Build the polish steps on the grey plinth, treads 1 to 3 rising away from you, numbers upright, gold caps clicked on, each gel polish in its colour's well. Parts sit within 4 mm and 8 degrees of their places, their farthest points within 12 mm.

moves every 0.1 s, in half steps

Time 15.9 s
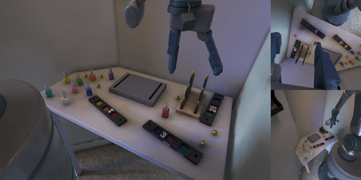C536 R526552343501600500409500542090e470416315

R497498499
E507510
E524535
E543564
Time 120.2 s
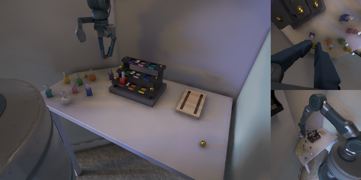C536 R462584439497600502402498481014e445451376

R587462484500574506500
R583466484499572506500
R578470485498570506500
R567478488499560504500
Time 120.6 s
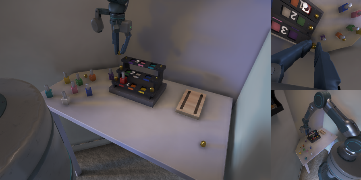C536 R480578436494600504406493533014e456448370

R551486489499546502500
R531496492499528503500
R513506496
R505510497
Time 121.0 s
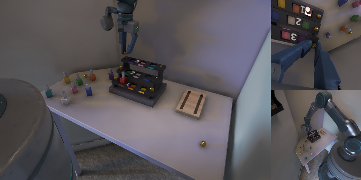C536 R486578435492600505413491549014e460449369

R502506499501500497500
R501502497
hold
R499498498
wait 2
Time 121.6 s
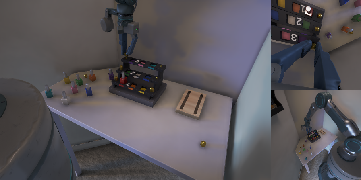C536 R486579435493600505413492549014e460450369

hold
hold
R497496499
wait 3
R499502498501500502500
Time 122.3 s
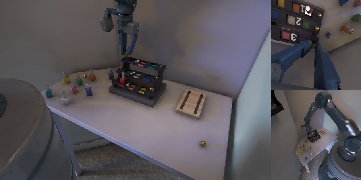C536 R486579435493600505413492549014e460449369

R498508497
R498510497
R499510498
R499514498
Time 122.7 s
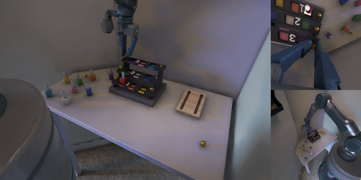C536 R486581435493600505413491549014e461451370

R499516498
R499518498
R498520497
R498512497
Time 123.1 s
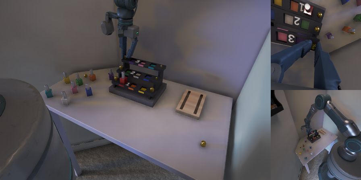C536 R486583435493600505413491549014e461452371

R498502497
R498500497
hold
hold
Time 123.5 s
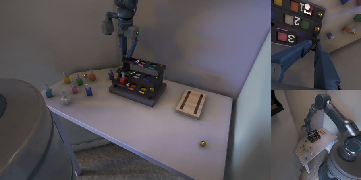C536 R486583435493600505413491549014e461452371

R498496497
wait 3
R499498498500500500513
hold
hold
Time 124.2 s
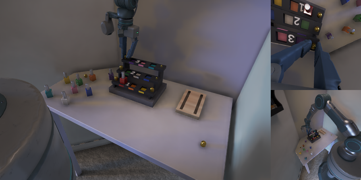C536 R486583435493600505413491549022e461452370

hold
R499490498
R496476500
R488464502500494500500
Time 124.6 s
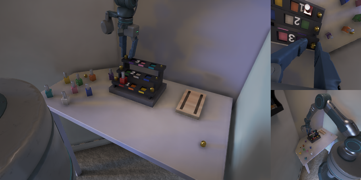C536 R486581435493600505413491549027e461451370

R470460503501478497500
R446468505502464495500
R416486509502456495500
R399506511500454496500
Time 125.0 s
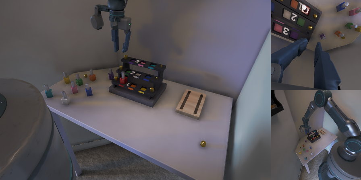C536 R475575437495600505404493528027e453445369

R395518512499454496500
R396524513499456496500
R397526512500458496500
R398528511500458496500
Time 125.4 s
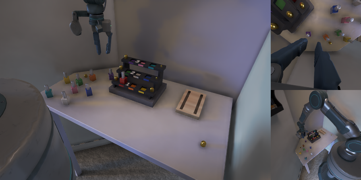C536 R453580440497600502400497495027e441447374

R399532511500456498500
R404544510498458498500
R416558509498462498500
R432570505501468498500
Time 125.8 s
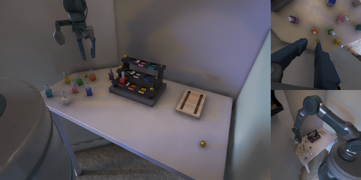C536 R432590442500600500406500465027e429454380

R454576504
R473570501
R489548499
R499524497
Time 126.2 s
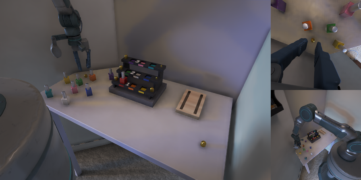C536 R425605443500600501409500459027e424464386

R501510498
R501504498500500500500
hold
hold
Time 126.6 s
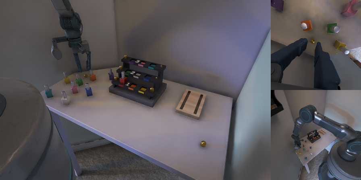C536 R425607443500600501409500459027e424466386

hold
hold
hold
R503496497
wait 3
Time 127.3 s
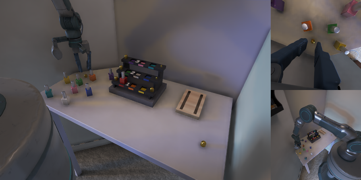C536 R425606443500600501409500459027e425466386

R502510496
R502522496
R503534499
R503538499
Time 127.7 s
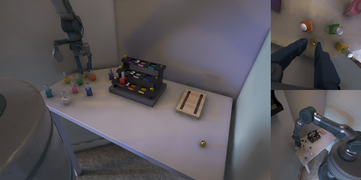C536 R426611443500600501409500459027e425469387

R503532497
R502520496
R501508498
hold
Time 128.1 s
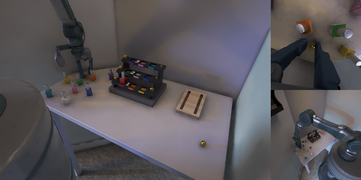C536 R426617443500600501409500459027e425474389

hold
hold
R501496498500498500473
hold
hold
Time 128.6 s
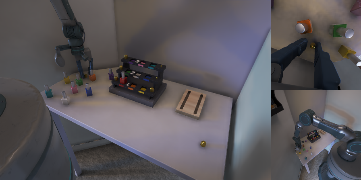C536 R426616444500600501409500458025e425474389

hold
hold
hold
R500488496502502501500
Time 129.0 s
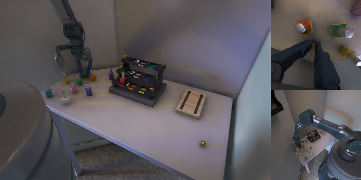C536 R426616444500600501409500458014e425474389

R500472496502504501500
R504446495499510502500
R511416496499518502500
R524402489501524503500
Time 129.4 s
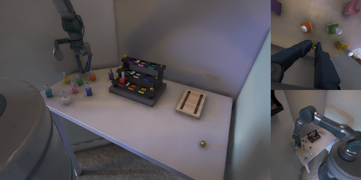C536 R427606443499600501406500465014e426465386

R543404478501528503500
R562420470499528502500
R580438465499528502500
R590456460500526502500
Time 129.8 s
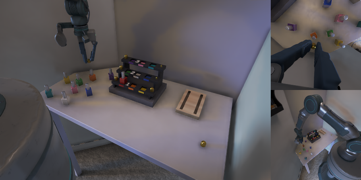C536 R439589438498600502401498485014e434450378

R596470456500524502500
R596480454500522502500
R597482454500522502500
R597482454500522502500
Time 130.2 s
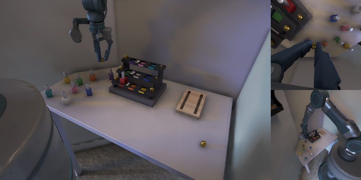C536 R457585430496600503400496500014e446445371

R597482454500524502500
R597482454498522500500
R598482455498522500500
R597482456500522500500
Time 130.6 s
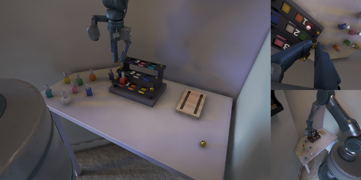C536 R480581419495600504402494518014e459442364

R595482456500522502500
R596482455499522502500
R597482455499524502500
R597490456500524500500
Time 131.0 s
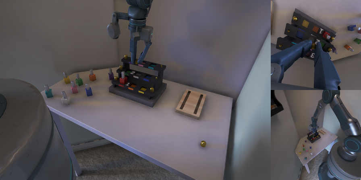C536 R502578410493600505407492535014e470441357

R595500456500526500500
R582520463498522501500
R561544470498514501500
R536550483
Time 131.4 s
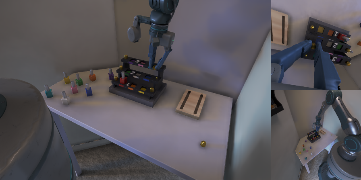C536 R519582402492600505413491549014e481447353

R514536492
R501518497
R496508497
R497504499
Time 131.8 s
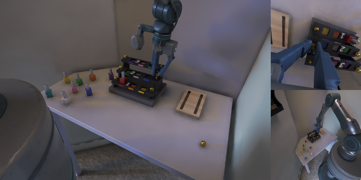C536 R522588401493600505413491549014e484451354

hold
hold
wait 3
R496498500
R494498501
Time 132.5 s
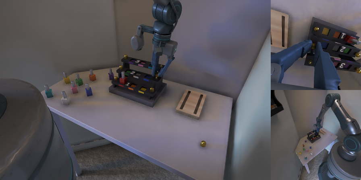C536 R522589401493600505413491549014e484452354

hold
R495496498
hold
hold
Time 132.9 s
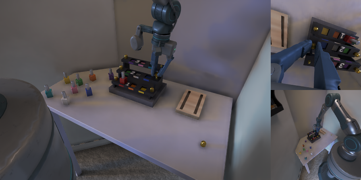C536 R521589402493600505413491549014e484451354

R499502498
R500506500
R500508500
R497508499
